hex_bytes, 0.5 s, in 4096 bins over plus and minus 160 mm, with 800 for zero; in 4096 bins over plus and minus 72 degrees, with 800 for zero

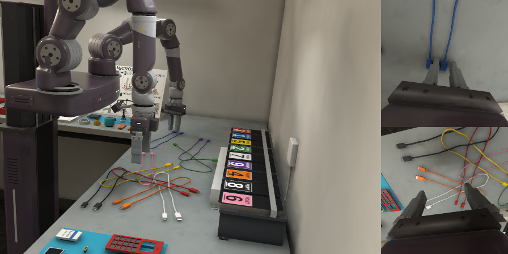R -121 387 1072, 0 100 0, 14 0 99, 94. L -44 498 1781, 0 100 -1, -90 1 44, 28. Base. Camera 523, 2 26 96, 100 -8 0

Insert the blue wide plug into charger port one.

80080080080080080000080280487C800800800B42800800800
